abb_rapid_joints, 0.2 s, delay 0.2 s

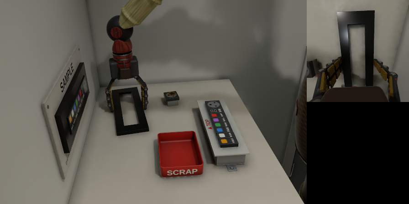R joints -12 51 24 59 0 46 -111, 751 153 15, 1 0 -100, 84 53 1, 101. Torso joints 263. Camera 301 942 544, 35 -79 -50, -92 -38 -5
MoveAbsJ [-11.9,51.0,24.0,58.7,0.2,45.6,-110.6], vmax, fine, tool0;
g_MoveTo 101.5;
Set_torso [263.1];

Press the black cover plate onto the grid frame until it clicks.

MoveAbsJ [-11.9,50.0,23.8,59.2,0.2,46.3,-110.6], vmax, fine, tool0;
g_MoveTo 87.4;
